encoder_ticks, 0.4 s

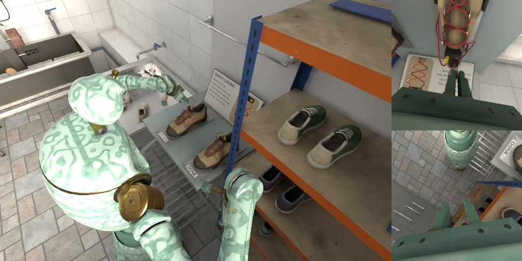R joints 121 96 -89 132 -126 150 -153, 236 -423 288, -12 12 -99, 71 71 -1, 34. L joints 66 56 -63 113 72 -84 73, 544 232 182, 62 -6 -79, 11 99 1, 7. Torso joints 339. Base. Camera 29 -574 974, 39 54 -74, 80 -60 -2
3429,3141,1040,3553,620,3751,302,34,2794,2687,1334,3335,2866,1097,2881,7,339,0,0,2048

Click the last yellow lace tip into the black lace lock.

3430,3140,1039,3552,625,3747,304,34,2777,2671,1320,3344,2803,1080,2977,0,339,0,0,2048
